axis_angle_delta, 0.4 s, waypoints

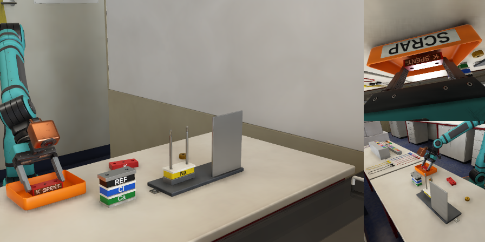R 525 -336 36, 60 -23 -77, 35 94 0, 87. Camera 1418 -1216 521, -45 85 -25, 88 47 0

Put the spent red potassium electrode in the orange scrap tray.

position: 0.0 0.0 -1.1; gripper: 7.7
